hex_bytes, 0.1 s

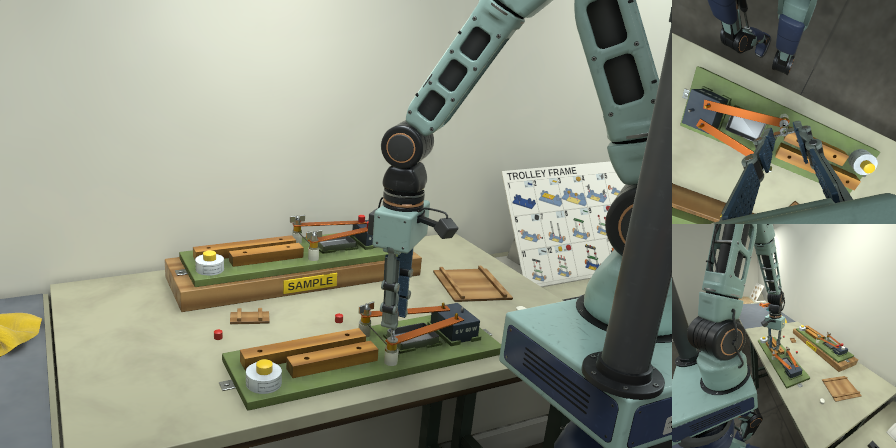R 120 510 977, 1 100 0, -43 0 -90, 35. Base. Camera 627, 1 35 94, 100 -4 0

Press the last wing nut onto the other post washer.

7FF800831800800800CFF800800800
